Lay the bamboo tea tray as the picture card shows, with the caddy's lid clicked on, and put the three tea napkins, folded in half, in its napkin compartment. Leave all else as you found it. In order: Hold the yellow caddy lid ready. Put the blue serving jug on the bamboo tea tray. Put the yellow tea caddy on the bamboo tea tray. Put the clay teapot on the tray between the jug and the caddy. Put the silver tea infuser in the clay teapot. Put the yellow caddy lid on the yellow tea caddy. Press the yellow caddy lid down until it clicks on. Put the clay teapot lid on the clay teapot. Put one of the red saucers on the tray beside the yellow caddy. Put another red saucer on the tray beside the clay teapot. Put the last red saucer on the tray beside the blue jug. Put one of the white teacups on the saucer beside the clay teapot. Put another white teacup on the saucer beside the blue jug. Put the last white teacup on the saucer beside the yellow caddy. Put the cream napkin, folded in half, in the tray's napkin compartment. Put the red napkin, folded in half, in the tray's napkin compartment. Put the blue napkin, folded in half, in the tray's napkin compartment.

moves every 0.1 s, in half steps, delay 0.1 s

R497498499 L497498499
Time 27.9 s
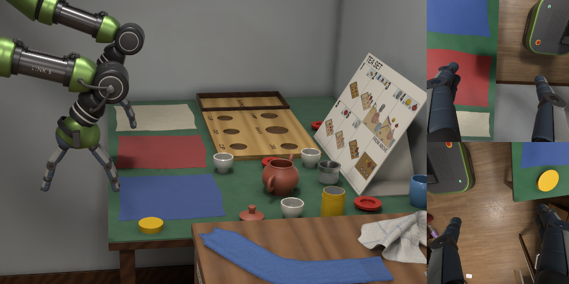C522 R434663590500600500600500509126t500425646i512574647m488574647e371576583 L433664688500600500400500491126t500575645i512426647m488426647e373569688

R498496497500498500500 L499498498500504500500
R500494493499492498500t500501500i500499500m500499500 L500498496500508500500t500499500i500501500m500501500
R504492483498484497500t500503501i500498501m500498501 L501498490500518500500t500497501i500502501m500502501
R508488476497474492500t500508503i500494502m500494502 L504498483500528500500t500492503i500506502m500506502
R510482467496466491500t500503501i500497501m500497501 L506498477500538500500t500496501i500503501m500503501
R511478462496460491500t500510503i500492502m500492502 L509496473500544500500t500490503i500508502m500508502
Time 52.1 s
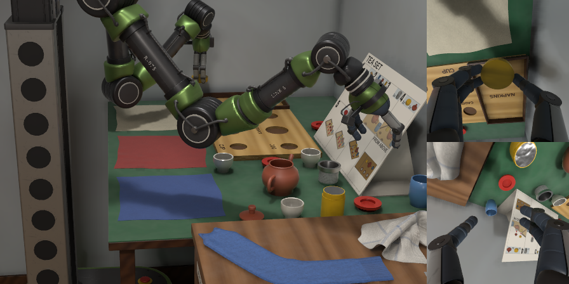C522 R597645616533588536427499569074t500454645i512546647m488546647e498643635 L494669821500600499509501600047t500532645i512467646m488469646e434665769

R601564530508484490500
R594568535509484492500t500503500i500497500m500497500
R588572541507482493500t500507500i500496500m500496500
R577574545507482493500t500503500i500498500m500498500
R559562540505486492500t500506500i500495500m500495500
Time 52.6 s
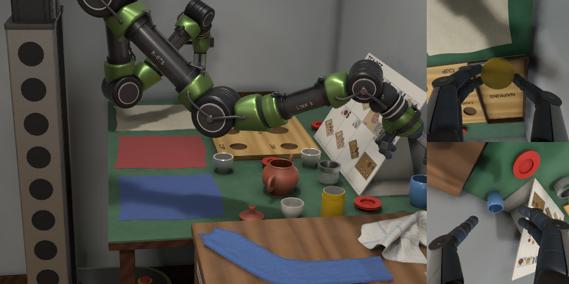C522 R617658623531584544419499559068t500458645i512543647m488543647e506637635 L494669821500600499509501600047t500532645i512467646m488469646e434665769

R542546532503490493500t500499500i500499500m500499500
R523526521t500498500
Ri500502500m500502500
R500504504502500499500
Ri500501500m500501500
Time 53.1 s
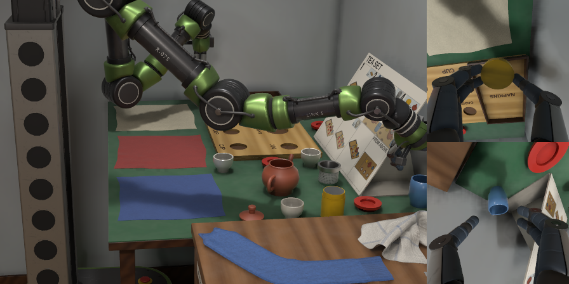C522 R624666629531582548416500554067t500457645i512541647m488541647e510633636 L494669821500600499509501600047t500532645i512467646m488469646e434665769

hold
hold
R502506503
R507516510
R511534521
R518550531
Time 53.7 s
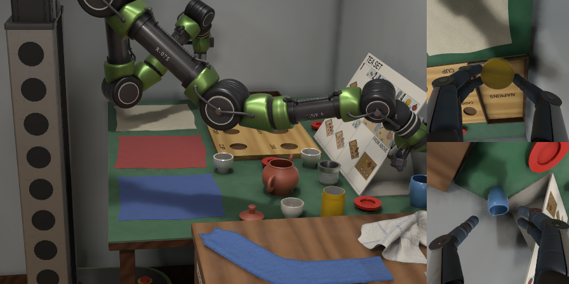C522 R625667629531582548416500554068t500457645i512542647m488542647e510632637 L494669821500600499509501600047t500532645i512467646m488469646e434665769

R521556536
R521556536
R518550531499500498500
R516546528
R511538524
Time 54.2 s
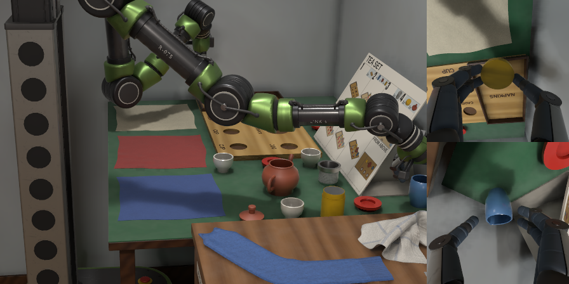C522 R629678635531582549416500554068t500457645i512542647m488542647e513630639 L495669822500600499509501600047t500532645i512467646m488469646e434665769

R510530520
R506520513
R504512509
hold
hold
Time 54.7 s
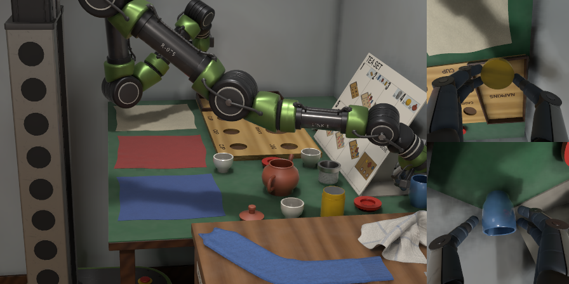C522 R631684639531582548416500554068t500457645i512542647m488542647e515628641 L494669822500600499509501600047t500532645i512467646m488469646e434665769

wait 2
Rt500505500i500495500m500495500
hold
Rt500505500i500495500m500495500
Rt500505500i500495500m500495500
Rt500505500i500495500m500495500
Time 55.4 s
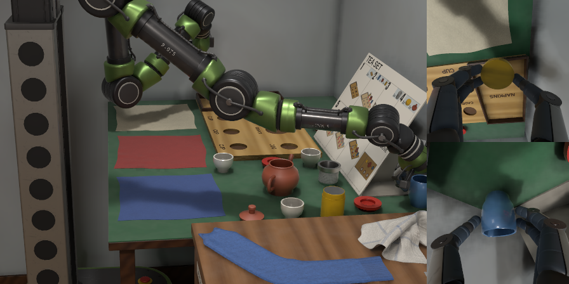C522 R631685639532582548416500554059t500461645i512538647m488538647e515628641 L494669822500600499509501600047t500532645i512467646m488469646e434665769

Rt500505500i500495500m500495500
Rt500505500i500500499m500495500
Rt500499500i500501500m500495500
Rt500505499i500495499m500496499
Rt500511498i500490499m500492498
Rt500517496i500487498m500488497
hold
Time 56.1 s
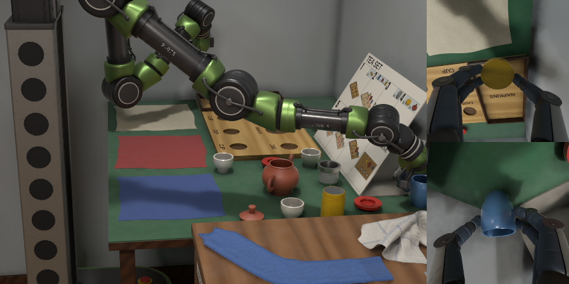C522 R631685639532582548416500554050t500466645i512534647m488532647e515628641 L494669822500600499509501600047t500532645i512467646m488469646e434665769

Rt500516496i500487498m500488498
hold
hold
R497494499
R497486499
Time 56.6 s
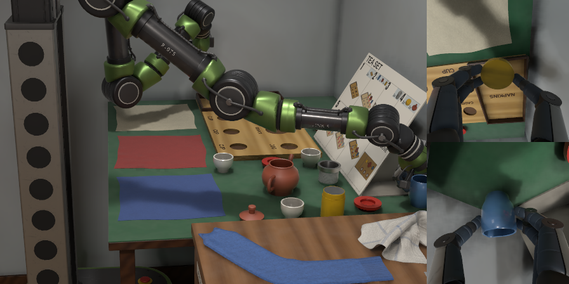C522 R631685639532582548416500554048t500467645i512534647m488532647e515628641 L494669821500600499509501600047t500532645i512467646m488469646e434665769

R494470494
R488452489
R470432479
R449416473
R428410470
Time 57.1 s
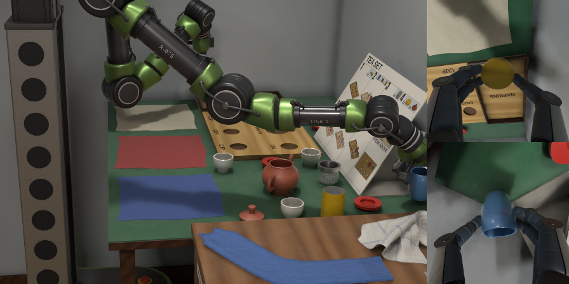C522 R629677637532582548416501554048t500467645i512534647m488532647e513630640 L495669822500600499509501600047t500532645i512467646m488469646e434665769

R413414475
R399424491500502500500
R389432510501508502500
R383442528501512502500
R381450541501516502500
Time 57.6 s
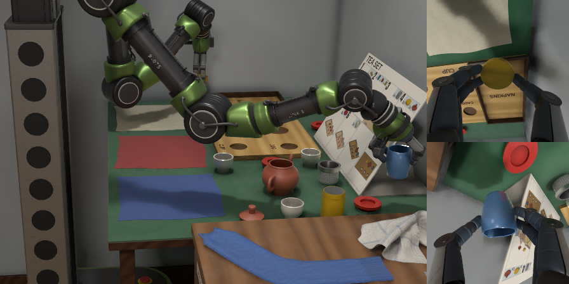C522 R611662634533582547418501557048t500467645i512534647m488532647e501642640 L494669821500600499509501600047t500532645i512467646m488469646e434665769

R386464552501516502500
R396478560501516502500
R406488572501514502500
R416494583500514500500
R423498595500512500500
